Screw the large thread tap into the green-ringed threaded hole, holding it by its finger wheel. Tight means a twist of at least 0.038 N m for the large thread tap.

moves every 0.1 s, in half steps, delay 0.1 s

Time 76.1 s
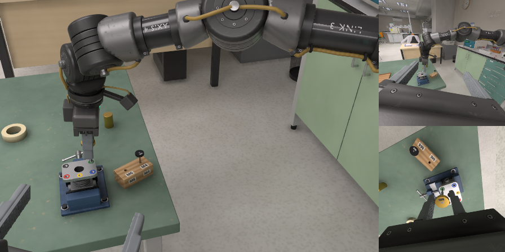C536 R451645420490599502525505403036e522564407 L476584323514507599597518485110e499606206

R500500500513376497500e500498498
R502500500513378499500e500504502
R502500500513376499500e502502500
R500500500513378497500e498498500
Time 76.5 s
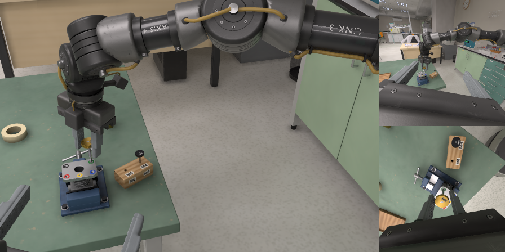C536 R450645420490599502591510459036e521565406 L475584323514507599597518485110e499606206

R500500500513378497500e501498496
R500498500511378496500e500498498
R500500500511378498500e499502504
R500500500513378499500e500500502
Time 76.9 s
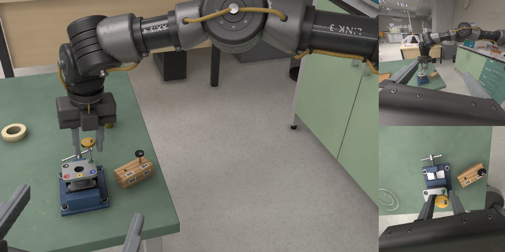C536 R451646420491600502589508545036e521564406 L475584323514507599597518485110e499606206

R502500500513376499500e502502500
R500500500513376497500e498500500
R500500500513378497500e498500500
R500498500511378496500e498498500
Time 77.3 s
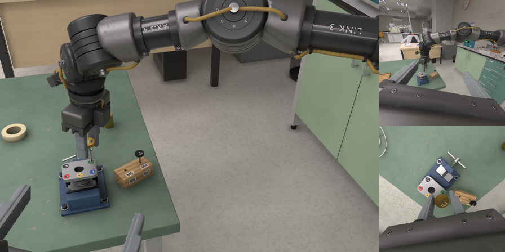C536 R451646420490599502521500598036e521565406 L475584323514507599597518485110e499606206

R502500500511378496500e500500500
R502500500511378498500e501500504
R500500500511378498500e500502502
R500498502513378499500e502500500
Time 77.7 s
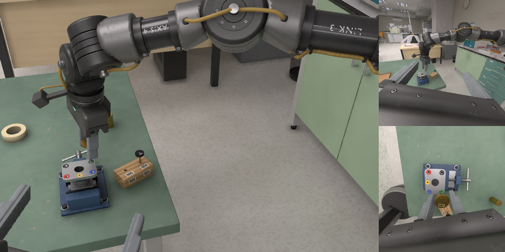C536 R451646420490600502439493579036e521564406 L475584323514507599597518485110e499606206

R500500500511388498495e500502498
R500500500507432497500
R500500500502472499500
hold
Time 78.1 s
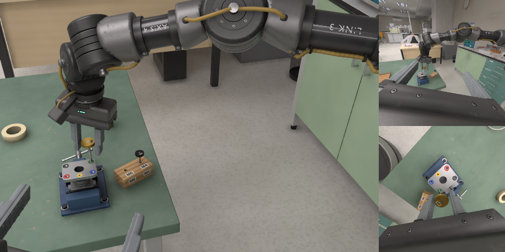C536 R450645420490600502402490517035e521565406 L475584323514507599597518485110e499606206

R500498500500500500495
R500500500
hold
hold
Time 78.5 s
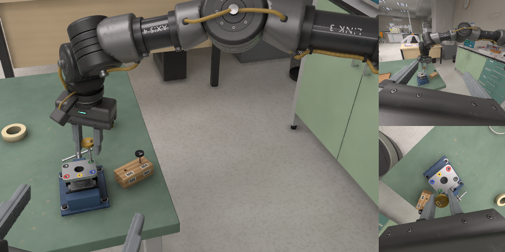C536 R451646420491600502402490515029e521565406 L476584323514507599597518485110e499606206

R500500500500512502495
R500500500496554501500
R500500500491598502500
R500500500489618504500
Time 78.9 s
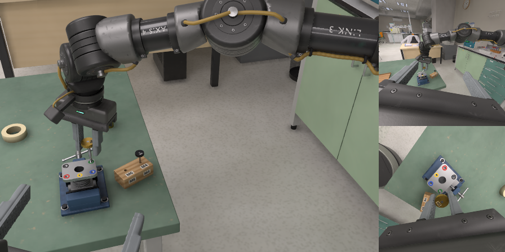C536 R451646420491600502408491539029e521566405 L475584323514507599597518485110e499606206

R500500500487622503500
R500500500487622503500e499518485
R500500500487622503500e501506496
R500500500487624503500e498502500
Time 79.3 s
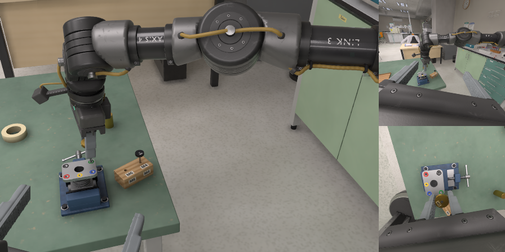C536 R451646420490599502471495596029e520572401 L475584323514507599597518485110e499606206

R500500500487624501500e500500498
R500500500487622501500e498498501
R500500500487622503500e503496505
R500500500486624505500e503498505
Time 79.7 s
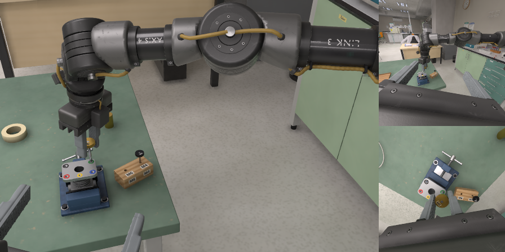C536 R451645420491600503556503583029e520572400 L475584323514507599597518485110e499606206

R500500500487622503500e498500501
R500500500487622503500e498502500
R500500500487624503500e500502500
R500500500486624505500e501500504
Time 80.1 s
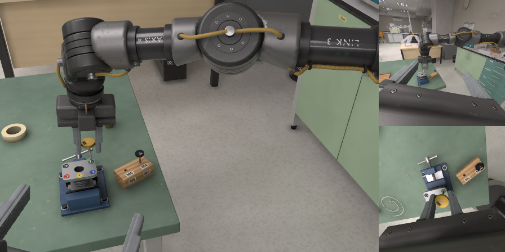C536 R451645420491600503599509510029e520572400 L475584323514507599597518485110e499606206

R500500500486622505500e501502502
R500500500489622504500e500500500
R500500500487624501500e503502497
R500500500487622501500e500500498
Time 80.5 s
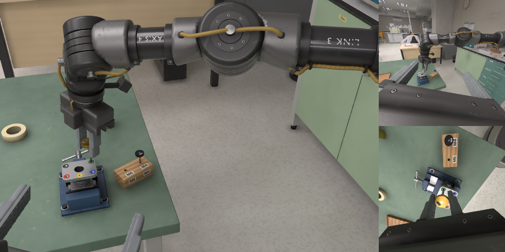C536 R451646420490599503569509429029e520572401 L476584323514507599597518485110e499606206

R500500500487622503500e501496504
R500500500487622503500e499498504
R500500500487622503500e498500501
R500500500487622503500e499506496
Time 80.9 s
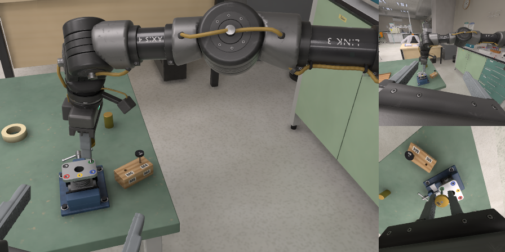C536 R451646420490599503489502401029e520572401 L475584323514507599597518485110e499606206

R500500500487612503500e502502500
R500500500491570502500
hold
R500500500
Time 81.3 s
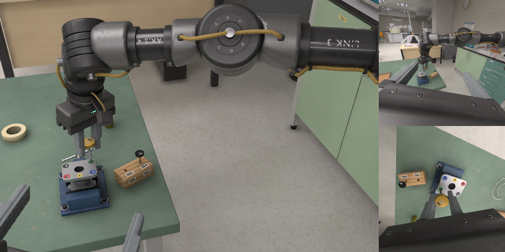C536 R451645420491600503432496426029e520572400 L475584323514507599597518485110e499606206

hold
R500500500498500501510
R500500500498500501507
hold
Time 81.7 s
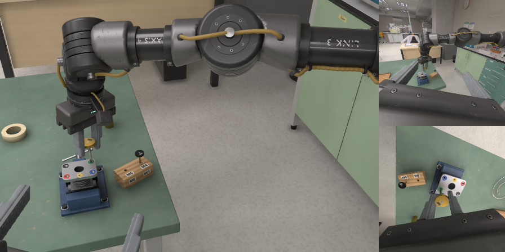C536 R451646420490600502432495427036e520572400 L475584323514507599597518485110e499606206

R500500500500500500500
hold
R500500500504470499500
R500500502509426498500
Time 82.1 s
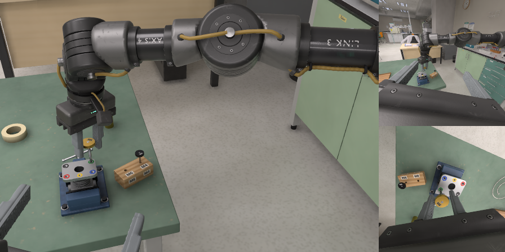C536 R451646420490600502433495426036e520572400 L475584323514507599597518485110e499606206

R500500502511396498500
R500498500511388498500
R502498500511384498500e507474522
R500498500511384496500e501488506
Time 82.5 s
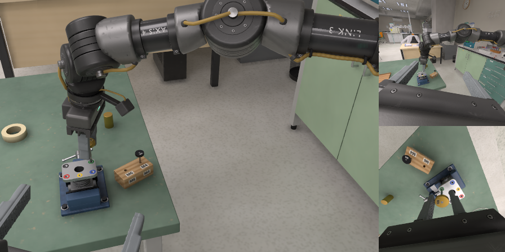C536 R451646420490599503501503400036e521566405 L475584323514507599597518485110e499606206

R500500500511384496500e500498500
R500500500511386496500e498500500
R500500500511386498500e501500502
R500500500511384498500e501498502
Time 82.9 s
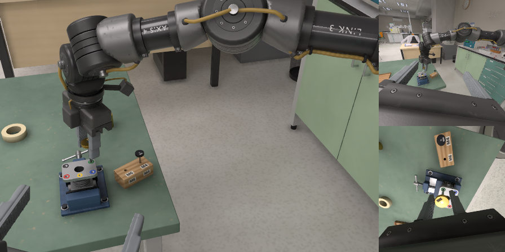C536 R451646420490600502574509433036e521565406 L475584323514507599597518485110e499606206

R500500500511384498500e502500500
R500500500511386496500e498498500
R500500500513384497500e498498500
R500498500513384499500e500500502
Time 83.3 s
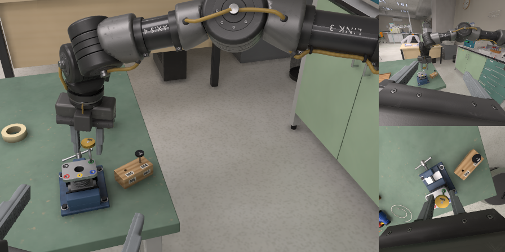C536 R451646420491600502599509511036e521565406 L475584323514507599597518485110e499606206

R500498500511384498500e500502500
R502500500511386496500e499502498
R502500500511384496500e498500500
R500500500511384498500e500502502
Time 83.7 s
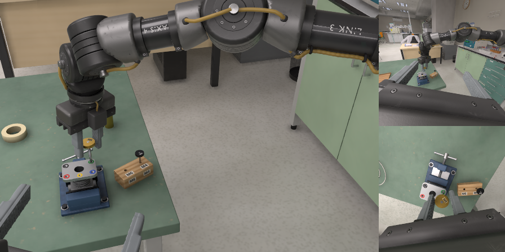C536 R451646420490600502559504581036e521565406 L475584323514507599597518485110e499606206

R500500500511384498500e499500504
R500500500511386498500e500500502
R500500500513384499500e500500502
R500500500513384499500e500500502
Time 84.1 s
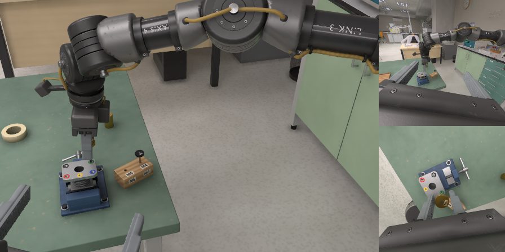C536 R450646420490599502480496598036e521565406 L475584323514507599597518485110e499606206

R502500500511384496500e500500498
R500498500511386496494e499500496
R500498500509412498500
R502500500504458499500
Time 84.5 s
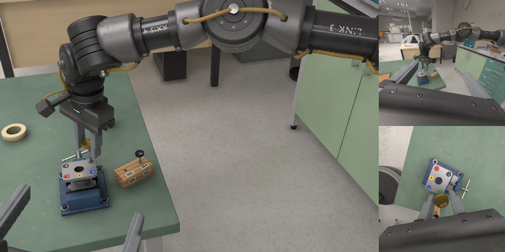C536 R450646420490600502415491552031e521565406 L475584323514507599597518485110e499606206

R501500502500490500494
R500500500500500500500
R500500500500500500494
hold
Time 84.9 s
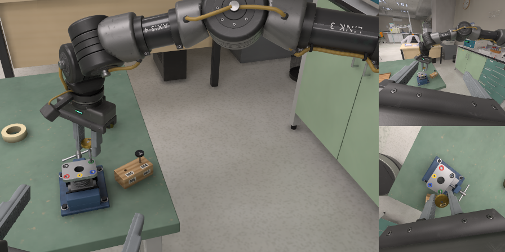C536 R451646420490600502410490542029e522563407 L475584323514507599597518485110e499606206

R500500500498530501500
R500500502493574503500e495528485
R500500500489604502500
R500500500489614502500
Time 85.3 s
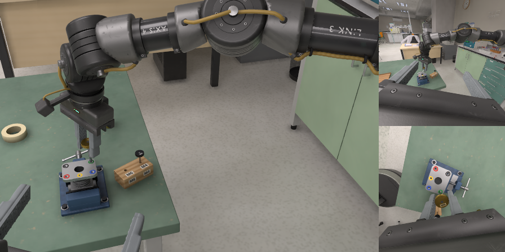C536 R451646420490599502429491570029e521566405 L475584323514507599597518485110e499606206

R500500500489616504500e496530474
R500500500489614504500e497510493
R500500500487616503500e500502500
R500500500487616503500e498500501
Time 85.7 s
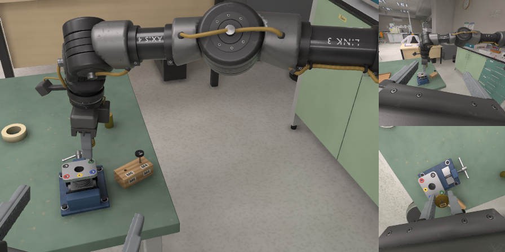C536 R451646420490599503504497600029e520572401 L475584323514507599597518485110e499606206

R500500500487612503500e501500502
R500500500487612503500e501500502
R500500500487614503500e501498504
R500502500487614503500e500502502
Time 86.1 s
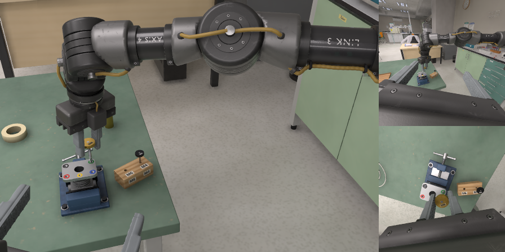C536 R451646420490599503575505566029e520572401 L475584323514507599597518485110e499606206

R500502500487616503500e500502502
R500500500489616504500e498500501
R500500500489616504500e502500500
R500500500489616504500e501498502
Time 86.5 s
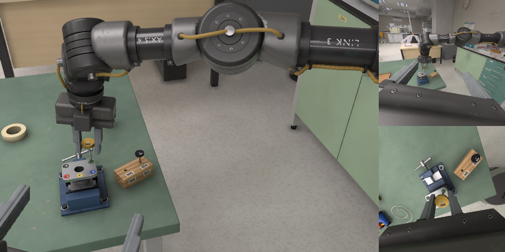C536 R451646420491600503599510489029e520572401 L475584323514507599597518485110e499606206

R500500500489616504500e501498502
R500500500489614504500e498500501
R500500500487614503500e502502500
R500500500487614503500e500502500
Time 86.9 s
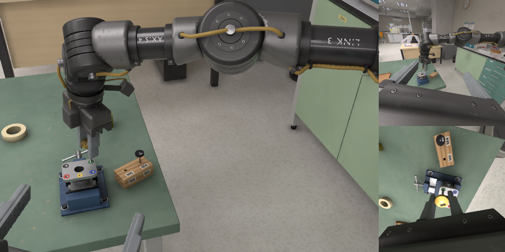C536 R451646420490599503558508419029e520571401 L476584323514507599597518485110e499606206

R500500500487616503500e500500502
R500500500487616503500e500500502
R500500500489600502500e500502498
R500500500489582502500e500502500
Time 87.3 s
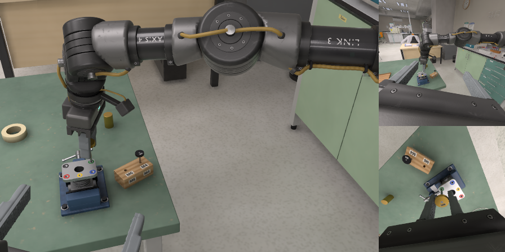C536 R451646420490599503480501402029e520572401 L475584323514507599597518485110e499606206

R500500500491562502500
R500500500493548503500e500502502
R500500500496538501500e501496504
R500500500496532501500
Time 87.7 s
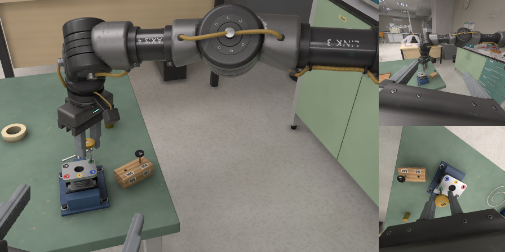C536 R451646420490599502443496418030e520572400 L475584323514507599597518485110e499606206

R500500500498520500500
R500500500500510500500
hold
hold
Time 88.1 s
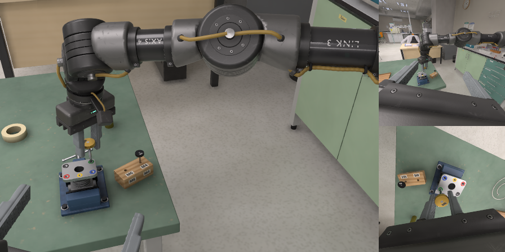C536 R450646420490599502433495426029e520572400 L475584323514507599597518485110e499606206

R502500500500500500511
hold
hold
hold
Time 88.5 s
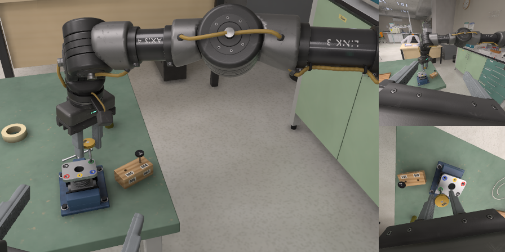C536 R451646420490599502433495426040e520572400 L475584323514507599597518485110e499606206

R500496500500502500510
R502480500
R502460499500498502500
R506442501505488505500e509444531
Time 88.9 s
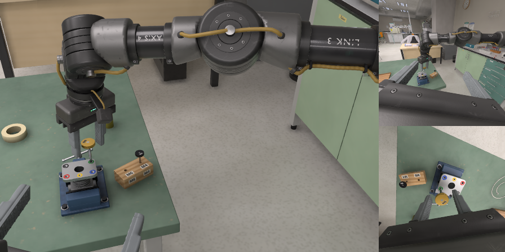C536 R451643420490599502433495426050e520571400 L475584323514507599597518485110e499606206

R508432502510476509500e523418569
R508434502517464514500e539416606
R508444500520458519500
R509448498522452522500
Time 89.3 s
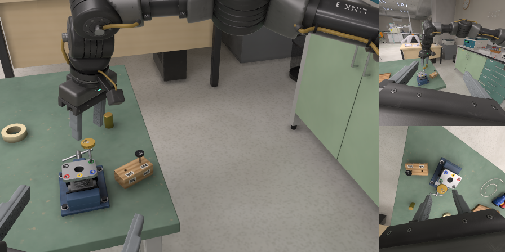C536 R452631420481598509448498414050e524557413 L475584323514507599597518485110e499606206

R517448496526444522500
R527446492529436525500
R535450490528434527500
R537460490525442524500
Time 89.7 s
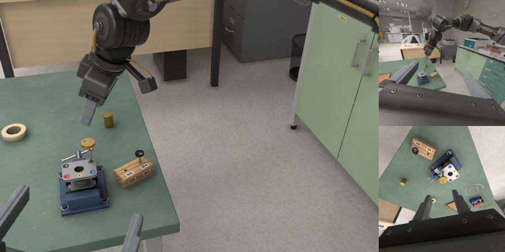C536 R456619419459590515487511401050e536546432 L475584323514507599597518485110e499606206

R533474491520456519500
R523486491513468513500
R512494495507482506500
hold
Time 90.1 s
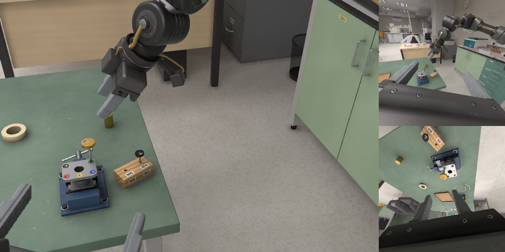C536 R462614418444582512514524404050e547542444 L476584323514507599597518485110e499606206

hold
hold
hold
hold
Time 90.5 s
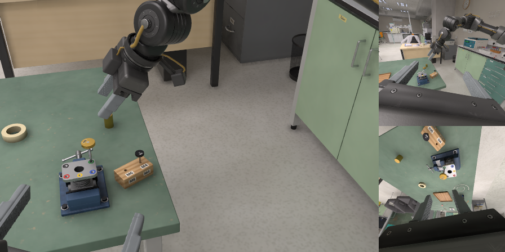C536 R462614418444582512515524404050e548542445 L475584323514507599597518485110e499606206

hold
hold
hold
hold
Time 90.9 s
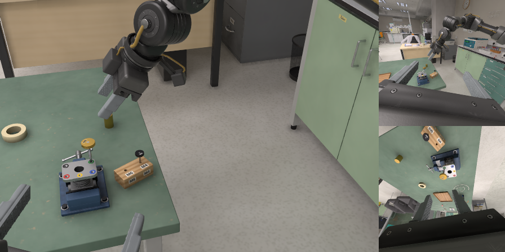C536 R462614418444582512514524404050e548542445 L475584323514507599597518485110e499606207

done
